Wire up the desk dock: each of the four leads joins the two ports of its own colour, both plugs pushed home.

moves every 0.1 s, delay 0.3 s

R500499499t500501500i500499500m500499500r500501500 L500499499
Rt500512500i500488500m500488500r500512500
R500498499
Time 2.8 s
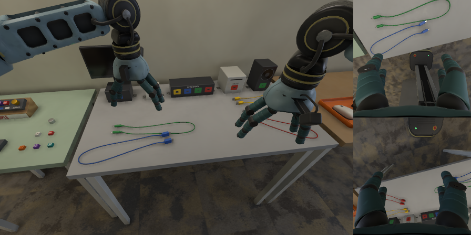C543 R555570313500600500401500514112t519434631i519566631m481566631r481434631e608522258 L471569341500600500599500486112t519566631i519434631m481434631r481566631e411526295 E508543

Rt500511499i500489499m500489499r500511499
Rt500511499i500490499m500490499r500510499
Rt500512500i500489500m500489500r500511500
Rt500513500i500488500m500488500r500512500
Rt500513500i500488500m500488500r500512500
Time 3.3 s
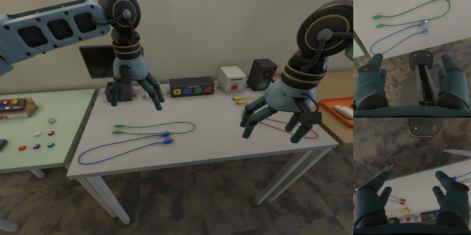C543 R555570313500600500401500514089t519448631i519553631m481553631r481447631e608521258 L471569341500600500599500486112t519566631i519434631m481434631r481566631e411526295 E508543

Rt500512500i500488500m500488500r500512500
Rt500507500i500488500m500488500r500512500
Rt500505500i500494500m500494500r500506500
R499499498t500504500i500495500m500495500r500505500
Rt500505499i500492499m500492499r500508499
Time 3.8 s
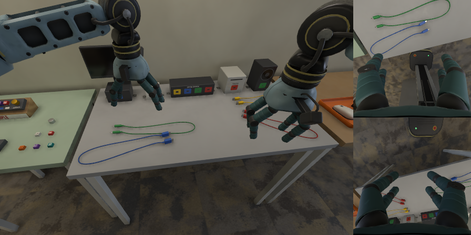C543 R555570313500600500401500514050t519468631i519534631m481534631r481466631e608521258 L471569341500600500599500486112t519566631i519434631m481434631r481566631e411526295 E508543

Rt500516496i500475493m500475493r500525493
R500499498t500506499i500490498m500490498r500510498
R500499498t500495501i500505501m500505501r500495501
hold
hold
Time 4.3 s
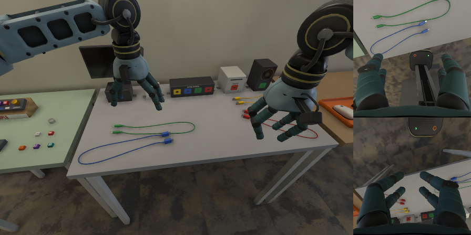C543 R555570313500600500401500514022t519480629i519518629m481518629r481482629e608521258 L471569341500600500599500486112t519566631i519434631m481434631r481566631e411526295 E508543

hold
B500500501
B502498506
B505494515
B509489525
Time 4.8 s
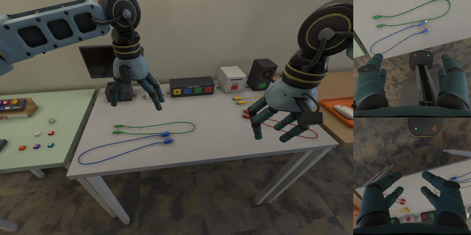C543 R555570312500600500401500514039t519472631i519527631m481527631r481473631e608521258 L471569341500600500599500486112t519566631i519434631m481434631r481566631e411526295 E508543

B512485534
B515481543
L501500499 B518478552
B521476559
B523473565
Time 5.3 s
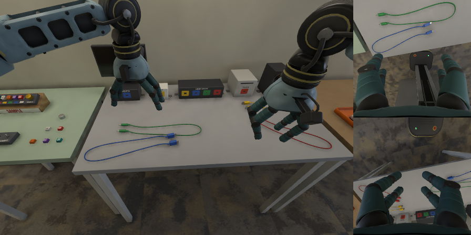C543 R555570313500600500401500514040t519472631i519528631m481528631r481472631e608521256 L471569342500600500599500486112t519566631i519434631m481434631r481566631e412526296 E508543

B525471570
B527470575
B528469577
B528468579
B528468579
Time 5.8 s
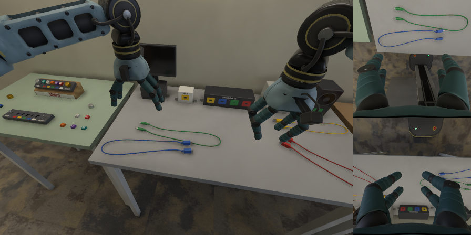C543 R555570313500600500401500514040t519472631i519528631m481528631r481472631e608521254 L471569341500600500599500486112t519566631i519434631m481434631r481566631e412526297 E508543

B528468578
B527469576
B526471573
B524472568
B522474562
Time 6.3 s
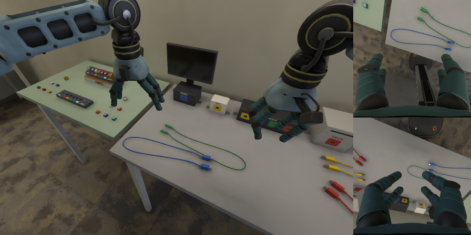C543 R555570312500600500401500514040t519472631i519528631m481528631r481472631e607521254 L471569341500600500599500486112t519566631i519434631m481434631r481566631e411526297 E508543

B519477555
B516481547
B513484538
B510488529
B507492520
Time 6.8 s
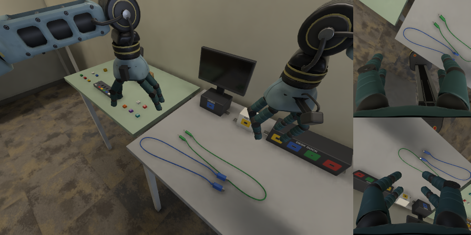C543 R555570312500600500401500514040t519472631i519528631m481528631r481472631e608521257 L471569341500600500599500486112t519566631i519434631m481434631r481566631e410526295 E508543

B504496510
hold
hold
hold
hold
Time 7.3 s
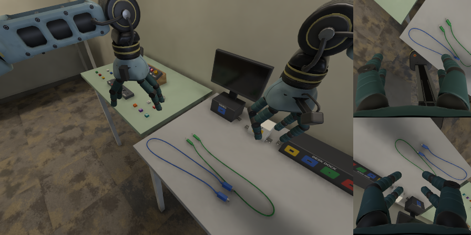C543 R555570312500600500401500514040t519472631i519528631m481528631r481472631e608521257 L471569341500600500599500486112t519566631i519434631m481434631r481566631e411526295 E508543

hold
E497501
E480505
E451512
E417521
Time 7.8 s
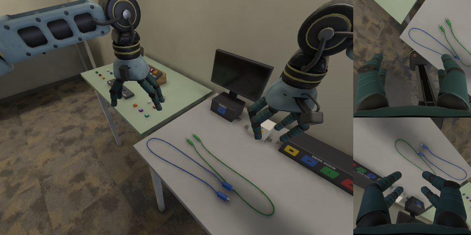C543 R555570312500600500401500514040t519472631i519528631m481528631r481472631e608521258 L471569341500600500599500486112t519566631i519434631m481434631r481566631e411526295 E508543

E389528
E375531
E377531
E395526
E427519
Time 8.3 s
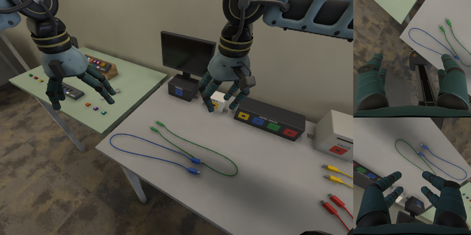C548 R520568328500600500403500477040t519472631i519528631m481528631r481472631e590519296 L432567325500600500597500523112t519566631i519434631m481434631r481566631e393524260 E487548

hold
hold
hold
hold
hold
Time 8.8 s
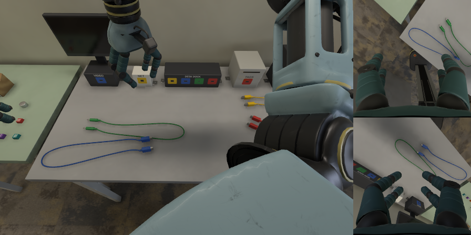C555 R474565329500600500423500436040t519472631i519528631m481528631r481472631e551517331 L396565287500600500577500564112t519566631i519434631m481434631r481566631e390522211 E460555

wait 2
R500500498
R499501494497497502500
R496502486491493506500
R493503475484489511500
R490501463477484516500e513517506
R487495453471480524500e517522506
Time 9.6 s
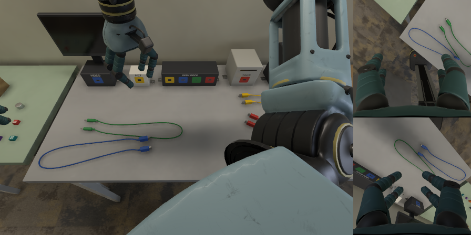C555 R473566327498600497425496434040t519472631i519528631m481528631r481472631e551518332 L396565286500600500577500564112t519566631i519434631m481434631r481566631e390522211 E460555

R484485445466478532500e523527506
R482471443462479541500e529532505
R483453446461482550500e534538503
R485436459461490558500e540540498
R488421478463501564500e546542492
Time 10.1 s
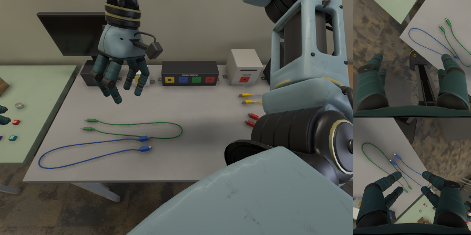C555 R467563308473586456454448428040t519472631i519528631m481528631r481472631e558526334 L396565286500600500577500564112t519566631i519434631m481434631r481566631e390521210 E460555

R493412505466515566500e550538484
R500413535472530563500e553536477
R508426564478545554500
R514447583483555539500
R515470589485558522500
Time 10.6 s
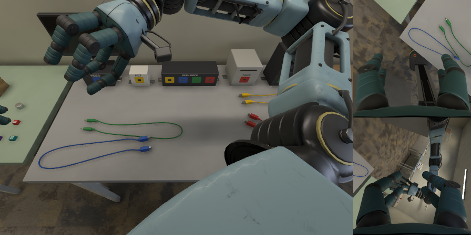C555 R461531300427512433520409463040t519472631i519528631m481528631r481472631e576541331 L396565286500600500577500564112t519566631i519434631m481434631r481566631e390521210 E460555

R513494584487555505500
R511520572487549489500
R513544556488541475500
R518566537489531463500
R532581524491523451500
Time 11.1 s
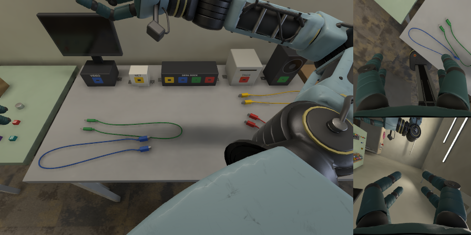C555 R464518334403477500522410463040t519472631i519528631m481528631r481472631e591547319 L396565286500600500577500564112t519566631i519434631m481434631r481566631e390522211 E460555

R556582524495521443500
R582571526498519440500
R601557522498516440500
R611544509496511443500
R611533493492506447500
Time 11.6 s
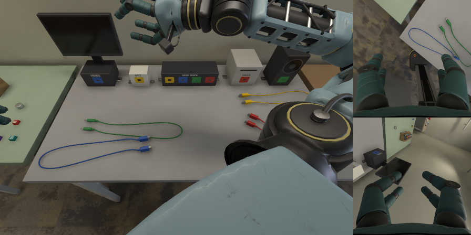C555 R480548350415536538453415475040t519472631i519528631m481528631r481472631e599543308 L396565286500600500577500564112t519566631i519434631m481434631r481566631e390522211 E460555

R605524478487501451500
R595517468482498457500e509492471
R582513463478497463500e506494480
R570509462477497469500e503494486
R558505463477498475500e501494491
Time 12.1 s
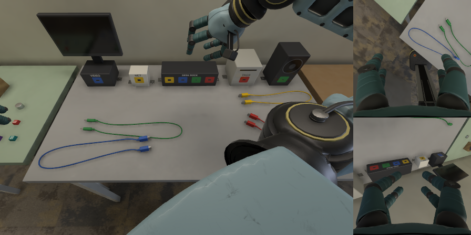C555 R519562349458582538409460486040t519472631i519528631m481528631r481472631e606539294 L396565286500600500577500564112t519566631i519434631m481434631r481566631e389522211 E460555

R548501467480498479500
R537499473483499484500
R527497479487499488500
R517497486491499492500
hold
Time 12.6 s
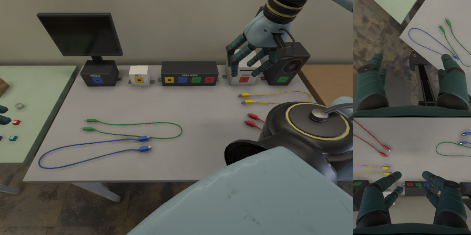C555 R547566333493599508401494488040t519472631i519528631m481528631r481472631e608536285 L396565286500600500577500564112t519566631i519434631m481434631r481566631e390522211 E460555

R504499496498500498500
hold
hold
hold
R509519514t500504500i500495500m500495500r500505500e500492492
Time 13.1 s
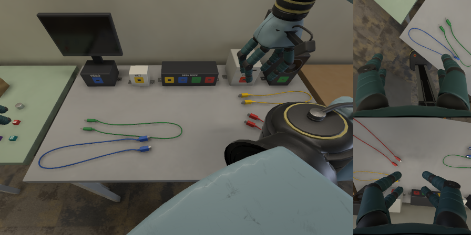C555 R551565330500600500401500487040t519472631i519528631m481528631r481472631e608535285 L396565286500600500577500564112t519566631i519434631m481434631r481566631e390522211 E460555

R518538529e500492492
R526553540t500504500e499493496
R530558544t500504500i500495500m500495500r500505500
R531560545t500504500
R531560544i500494499m500494499r500506499
R530559543t500515495i500478491m500478491r500522491
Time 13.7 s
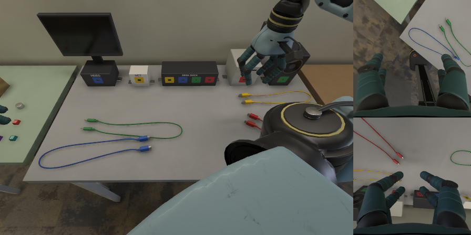C555 R556577339500600499401499487031t519476631i519523631m481523631r481477631e607533283 L396565286500600500577500564112t519566631i519434631m481434631r481566631e390522211 E460555

R529558542t500505499i500493498m500493498r500507498
R528555540502501499500t500497501i500506502m500506502r500494502
R525549536t500493503
R519537527
R513524518
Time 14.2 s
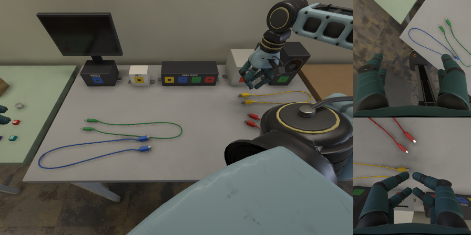C555 R568600357499600499401499487007t519486629i519509627m481509627r481491627e606534290 L396565286500600500577500564112t519566631i519434631m481434631r481566631e390522211 E460555

R507513509
hold
hold
hold
hold
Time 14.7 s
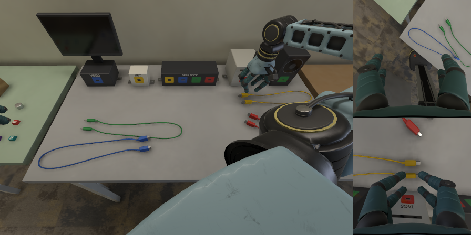C555 R574613366500600500401500488024t519480631i519520631m481520631r481480631e604537298 L396565286500600500577500564112t519566631i519434631m481434631r481566631e389522211 E460555

hold
hold
R499498499
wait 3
R500510502
R501521504
R502528505
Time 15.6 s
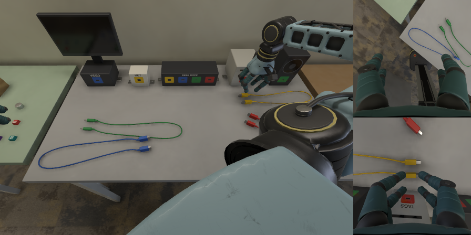C555 R574613366500600500401500488024t519480631i519520631m481520631r481480631e604537298 L396565286500600500577500564112t519566631i519434631m481434631r481566631e390522211 E460555

R501528505
R501524503
R500520501
R500514499
R501509497
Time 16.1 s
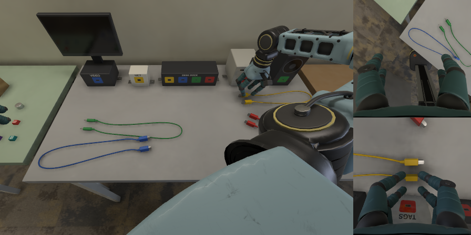C555 R574621368500600500401500488024t519480631i519520631m481520631r481480631e602539301 L396565286500600500577500564112t519566631i519434631m481434631r481566631e390522211 E460555

R501504488
R503501477
R504500468e509491478
R504499465
R502499473
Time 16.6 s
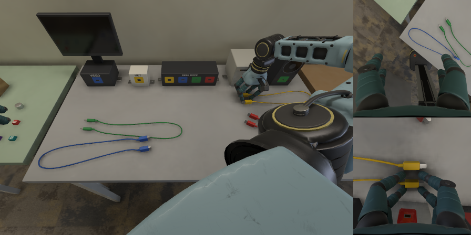C555 R575626367500600500401500488024t519480631i519520631m481520631r481480631e602540303 L396565286500600500577500564112t519566631i519434631m481434631r481566631e390521210 E460555

hold
hold
hold
hold
hold
